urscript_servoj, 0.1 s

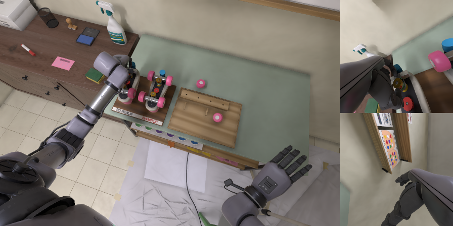R joints -26 0 136 123 21 -151, 443 -255 299, 75 -49 -44, 58 16 80, 96, tips 15 -12 123, 26 105 124, 5 106 125, -16 106 122, -40 102 103. L joints 6 27 95 9 -69 33, 508 476 158, 0 -1 -100, -88 -48 1, 17, tips 15 -24 108, 23 -69 109, 5 -43 74, -11 -40 65, -27 -37 59. Torso joints 602. Base. Head 33 69. Camera 207 30 869, 30 20 -93, 54 -84 0
servoj([-0.4613, 0.0046, 2.3732, 2.1519, 0.3642, -2.6360]) # right
rq_move(0) # right
set_thumb([0.015, -0.012, 0.123]) # right
set_index([0.026, 0.105, 0.124]) # right
set_middle([0.005, 0.106, 0.125]) # right
set_ring([-0.016, 0.106, 0.122]) # right
set_little([-0.040, 0.102, 0.103]) # right
servoj([0.1044, 0.4790, 1.6620, 0.1558, -1.2054, 0.5815]) # left
rq_move(210) # left
set_thumb([0.015, -0.024, 0.108]) # left
set_index([0.023, -0.069, 0.109]) # left
set_middle([0.005, -0.043, 0.074]) # left
set_ring([-0.011, -0.040, 0.065]) # left
set_little([-0.027, -0.037, 0.059]) # left
set_torso([0.602])
set_base([0.000, 0.000, 0.0000])
set_head([0.5745, 1.2011])

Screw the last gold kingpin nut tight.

servoj([-0.4611, 0.0051, 2.3728, 2.1531, 0.3639, -2.6359]) # right
servoj([0.1895, 0.3412, 1.5787, -0.1712, -1.3808, 0.9419]) # left
rq_move(211) # left
set_ring([-0.011, -0.040, 0.066]) # left
set_head([0.5719, 1.2002])
